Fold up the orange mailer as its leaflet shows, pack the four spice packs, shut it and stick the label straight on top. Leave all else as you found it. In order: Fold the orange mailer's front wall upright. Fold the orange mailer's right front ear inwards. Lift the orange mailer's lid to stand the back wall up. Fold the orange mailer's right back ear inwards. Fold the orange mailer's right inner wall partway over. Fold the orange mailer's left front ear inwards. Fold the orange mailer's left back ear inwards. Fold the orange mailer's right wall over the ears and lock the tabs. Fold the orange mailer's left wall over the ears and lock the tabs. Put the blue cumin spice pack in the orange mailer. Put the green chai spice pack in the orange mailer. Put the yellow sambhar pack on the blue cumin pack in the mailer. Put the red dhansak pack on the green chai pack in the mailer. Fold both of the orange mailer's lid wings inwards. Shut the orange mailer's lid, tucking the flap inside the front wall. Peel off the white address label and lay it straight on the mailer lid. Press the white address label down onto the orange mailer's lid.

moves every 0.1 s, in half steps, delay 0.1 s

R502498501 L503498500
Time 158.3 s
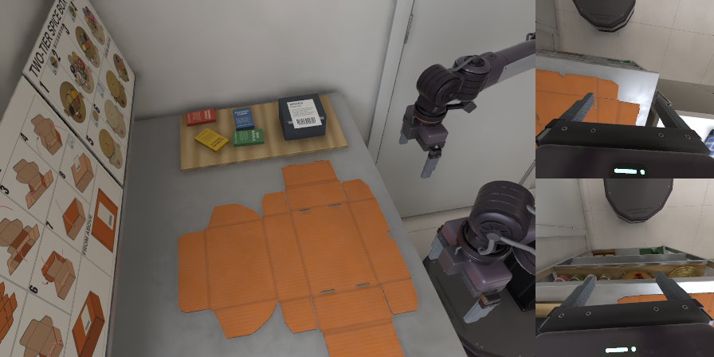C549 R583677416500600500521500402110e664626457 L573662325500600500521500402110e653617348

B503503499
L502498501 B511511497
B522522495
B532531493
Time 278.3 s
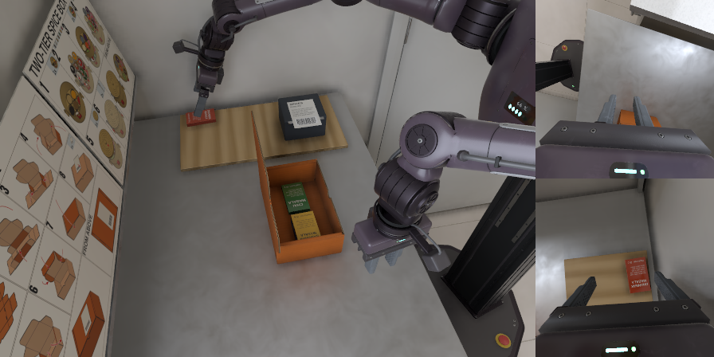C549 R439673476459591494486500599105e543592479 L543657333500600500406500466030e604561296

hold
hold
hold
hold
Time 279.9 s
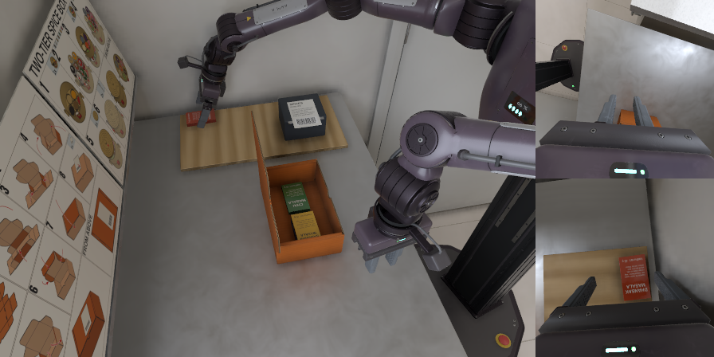C549 R439687479458591493484500599105e542599477 L543657334500600500406500466030e604560296

R507524498
R505512497
hold
hold
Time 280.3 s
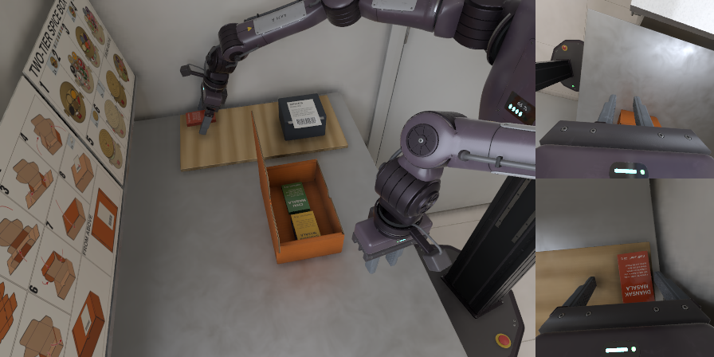C549 R439692479458591493485500599105e541602475 L543657333500600500406500466030e604560296

R506496500500500500460
R506496500500500500460
R504496501500500500460
hold
R504498498502500501460
R505498497502500501470
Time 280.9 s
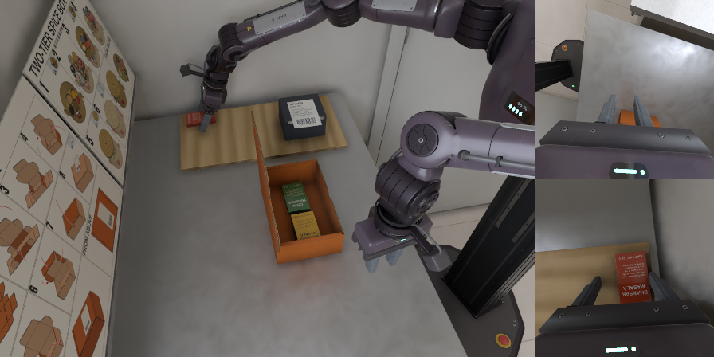C549 R439692479458591493484500599071e541602475 L543657333500600500406500466030e604560296

hold
hold
R504496498
hold
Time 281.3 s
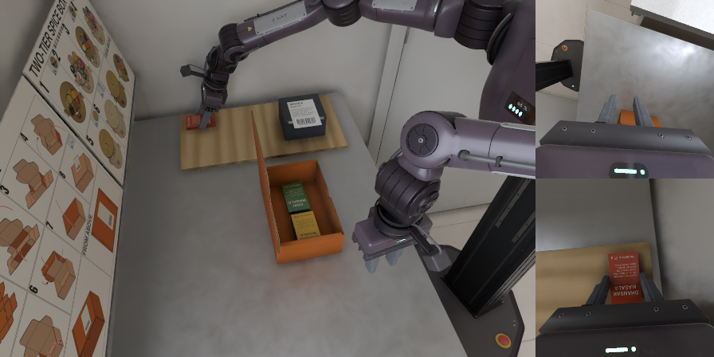C549 R439692479458590494485500599053e541602475 L543657333500600500406500466030e604560296

hold
R506496500500500500493
R506496500500500500504
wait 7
R504494501
hold
hold
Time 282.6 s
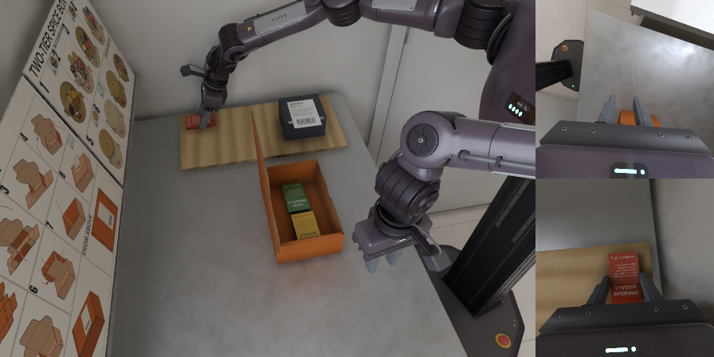C549 R439692479458591494484500599053e541602475 L543657333500600500406500466030e604560296

hold
R507468492
R509436487
R512410481
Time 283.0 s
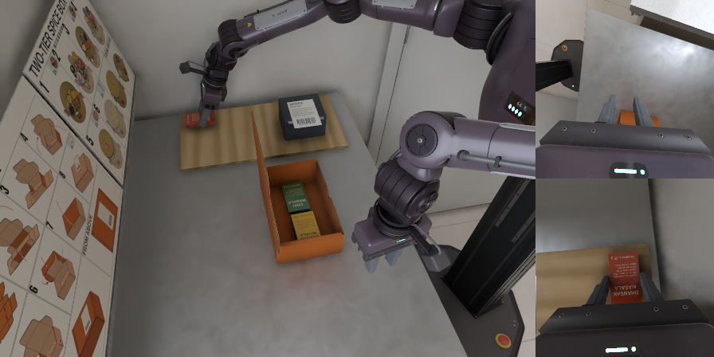C549 R440686478458590494484500599053e542598478 L543657333500600500406500466030e604560296

R517402475500504500500
R539416462500516500500
R565440451498528499500
R582468447498534499500
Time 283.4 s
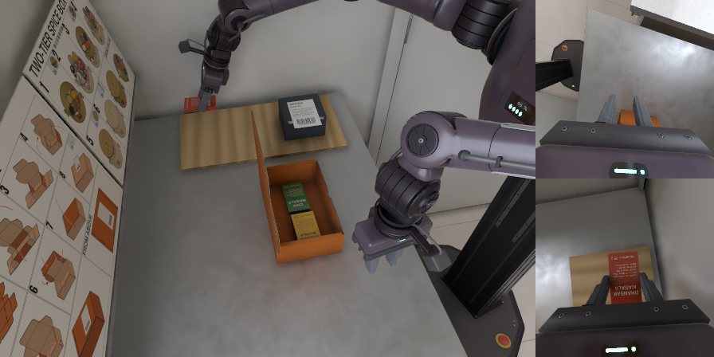C549 R448668470457590498496500600053e550591487 L543657333500600500406500466030e604561296

R591488445501538498500
R596498443501542498500
R596500443500542500500
R596502443500542500500
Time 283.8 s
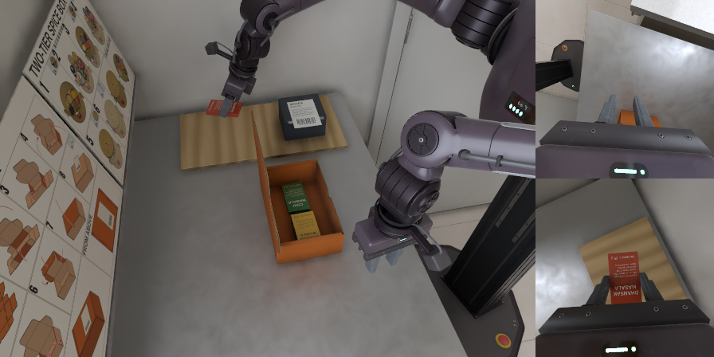C549 R468667458458590511526500597053e556592494 L543657333500600500406500466030e604561296

R597502441498544499500
R597502441500542497500
R597502439500542497500e465468458
R594502433500544497500e455434433
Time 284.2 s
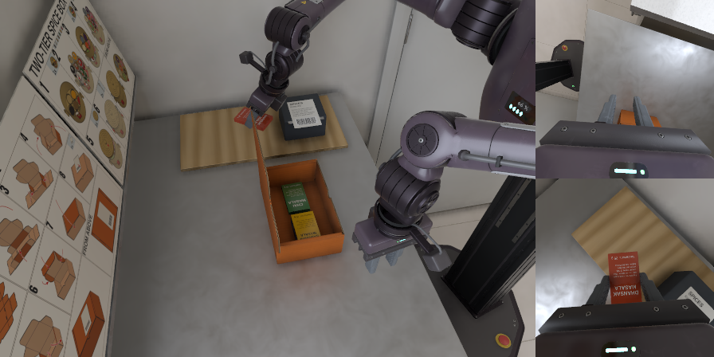C549 R486667447463590521551501586053e554591492 L543657333500600500406500466030e604561296

R589500429501546498500e450416411
R576500423501550498500e447422384
R562502411501552498500e450434366
R545504401498552499500e461446351
